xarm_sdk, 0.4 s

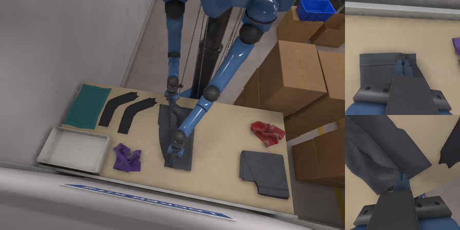R 393 -82 112, 21 5 -98, -15 -99 -8, 3. L 746 110 62, 51 6 -86, 11 -99 0, 6. Base. Camera 906 183 1186, -37 -18 -91, -45 89 0
right.set_servo_cartesian([392.5, -81.7, 112.2, -175.5, -11.4, -9.4])
right.set_gripper_position(23)
left.set_servo_cartesian([746.1, 109.7, 62.2, -179.9, -31.1, 6.5])
left.set_gripper_position(52)
base.move(0.0, 0.0, 0.0)

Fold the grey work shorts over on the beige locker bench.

right.set_servo_cartesian([407.4, -115.4, 77.3, -178.4, -10.1, -22.7])
right.set_gripper_position(42)
left.set_servo_cartesian([747.1, 106.9, 49.5, -179.9, -33.0, 6.0])
left.set_gripper_position(41)
base.move(0.0, 0.1, 0.0)
